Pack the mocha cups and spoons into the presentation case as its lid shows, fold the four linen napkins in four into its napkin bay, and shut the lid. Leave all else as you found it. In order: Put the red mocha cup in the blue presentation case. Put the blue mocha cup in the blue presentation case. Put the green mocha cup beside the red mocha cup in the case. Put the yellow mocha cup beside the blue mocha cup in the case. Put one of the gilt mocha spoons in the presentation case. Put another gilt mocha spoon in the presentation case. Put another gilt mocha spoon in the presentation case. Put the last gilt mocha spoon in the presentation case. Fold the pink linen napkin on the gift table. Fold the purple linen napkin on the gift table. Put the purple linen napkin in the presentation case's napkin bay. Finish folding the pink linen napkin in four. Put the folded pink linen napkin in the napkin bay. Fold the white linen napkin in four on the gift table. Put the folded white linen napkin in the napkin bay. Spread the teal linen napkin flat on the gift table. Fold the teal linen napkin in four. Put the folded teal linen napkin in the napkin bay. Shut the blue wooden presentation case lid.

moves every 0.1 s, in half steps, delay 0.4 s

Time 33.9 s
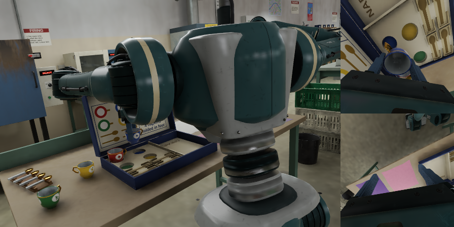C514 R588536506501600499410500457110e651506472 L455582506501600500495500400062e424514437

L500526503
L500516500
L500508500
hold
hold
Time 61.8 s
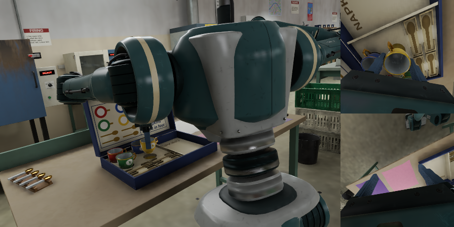C514 R588536506500600499410500457110e651506472 L471591496500600500509500400063e426518438

L500522500
L502516501
L502510501
hold
hold
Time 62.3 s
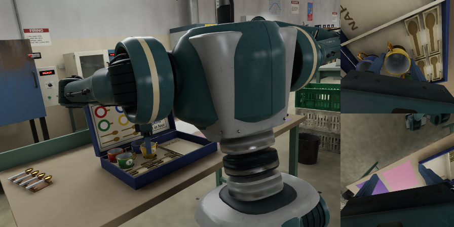C514 R588536506500600499410500457110e651506472 L471596496500600500510500400063e427521439

L500506500500500500510
L500506500500500500508
hold
hold
hold
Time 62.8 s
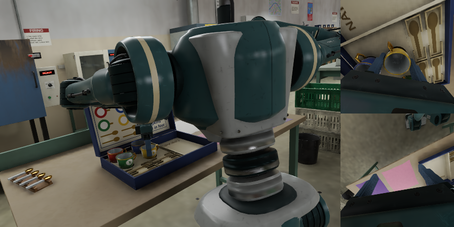C514 R588536506500600499410500457110e651506472 L471598496500600500509500400063e427522439

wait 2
L500492500
L500482500
L500466500
L500456500
L498450499
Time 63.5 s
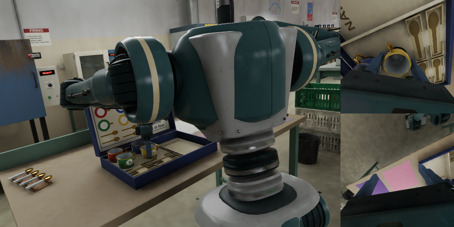C514 R588536506500600499410500457110e651506472 L471599496500600500509500400071e427522439

L494450495500500500492
L480460483500494500500
L466470472500488500500
L448484459500480500492
L435494450500474500500
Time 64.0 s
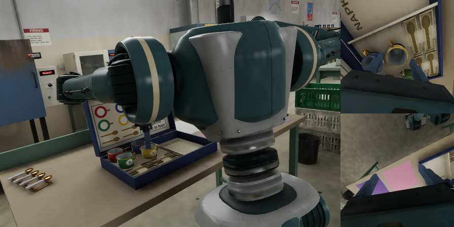C514 R588536506500600499410500457110e651506472 L471589496500600500509500400071e426518438

L430500443500472500492
L428500442498472499500e455488427
L427500441498472499492
L427500441500474500500
L428500442500474500492
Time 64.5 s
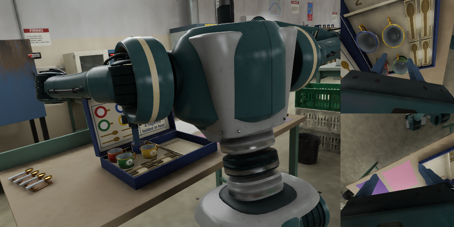C514 R588536506500600499410500457110e651506472 L459583487500600501525501403051e417514428

L428502442499472502500
L427502444497472500500
L426502443498472499500
L427500441500472500500
L428500442500474500500
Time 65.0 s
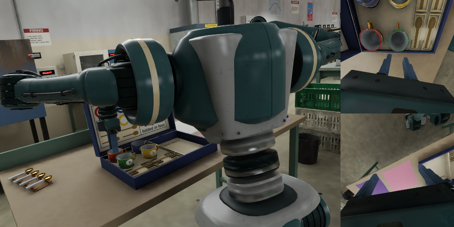C514 R588536506500600499410500457110e651506472 L439583471500600501549501413031e407512407

L428500442500474500500e498494429
L427500444500472500500
L427500444500472500500
L427502441499472502500
L427500441499472502500
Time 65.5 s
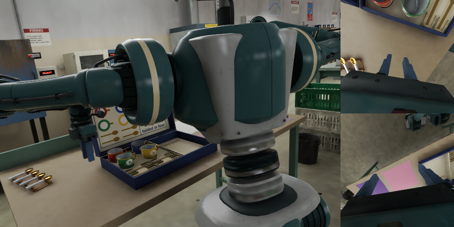C514 R588536506500600499410500457110e651506472 L420583456500600500569500428031e403513386

L428500442500474500500
L432500445500474500500
L436500448500476500500
L450500460500482500500
L467500473500488500500
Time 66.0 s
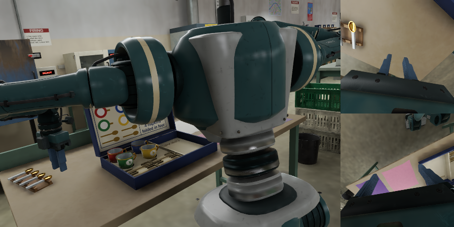C514 R588536506500600499410500457110e651506472 L401583441500600500585500448031e404512368

L486500489
L495500496
hold
hold
B501502498
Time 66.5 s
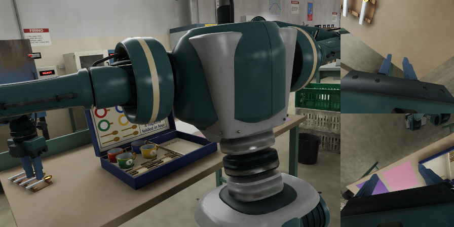C514 R588536506500600499410500457110e651506472 L388583430500600500593500463031e407512359

L502500501500498500500 B503507492
B505514483
B508522474
B511528467
B513531462
B514533460
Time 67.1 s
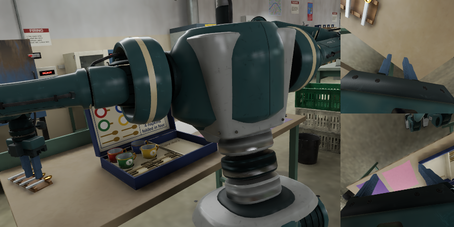C514 R588537505500600499409500458110e650506471 L386583432500600500592500462031e405512360

L500500500 B514533460
B513531462
B511526467
B508521474
B505514483
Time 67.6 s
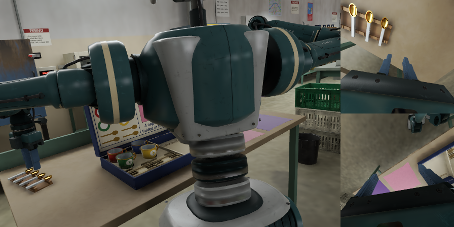C514 R585537497500600499405500470110e643506457 L375583451500600500587500450031e387512376

B502506492
hold
hold
hold
hold
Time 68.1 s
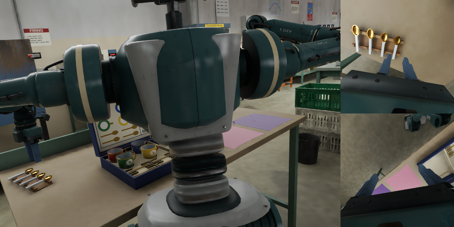C514 R582536491500600499402500480110e635506444 L369584466500600500581500442031e371512392

L497510500500500500497
L497520500
L494536501
L492548501500502500500
L490556500
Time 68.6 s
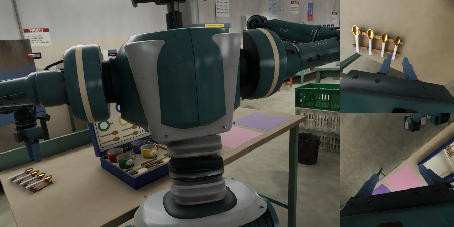C514 R582536491500600499402500480110e635506444 L369584466500600500582500442030e371512392

L492554501
L494548501
L497542500
L499538502
L499534502
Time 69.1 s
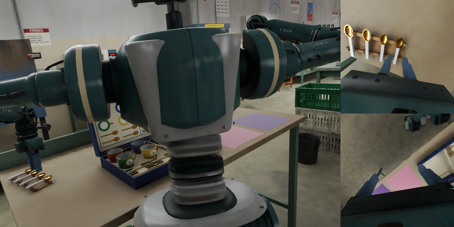C514 R582536491500600499402500480110e635506444 L367595466500600500581500441028e371513395

L500526500
L500516500
hold
L500502500
hold
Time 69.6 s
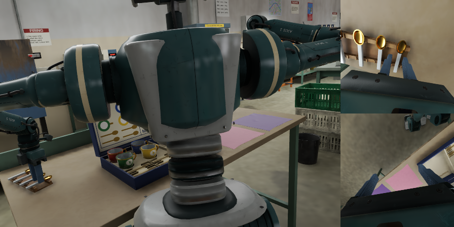C514 R582536491500600499402500480110e635506444 L367605467501600500581500441028e371516399

hold
L500500500499500502492
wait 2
L500500500501500498492
hold
L500500500500500500495
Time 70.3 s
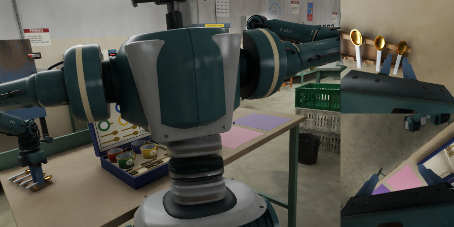C514 R582536491500600499402500480110e635506444 L367607466500600500581500441026e371516400

hold
L500500500500500500496
hold
L500500500500500500496
hold
